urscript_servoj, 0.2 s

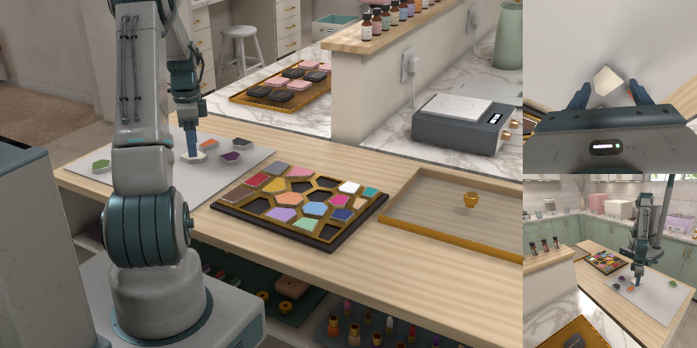R joints -38 36 -3 93 2 52 83, 506 321 43, 0 0 -100, 75 66 0, 72. Torso joints 478. Camera -381 -544 609, 71 53 -47, 57 -82 -5
servoj([-0.6668, 0.6241, -0.0599, 1.6184, 0.0431, 0.9020, 1.4455])
rq_move(89)
set_torso([0.478])

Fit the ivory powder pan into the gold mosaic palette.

servoj([-0.6655, 0.6322, -0.0597, 1.6245, 0.0438, 0.8880, 1.4438])
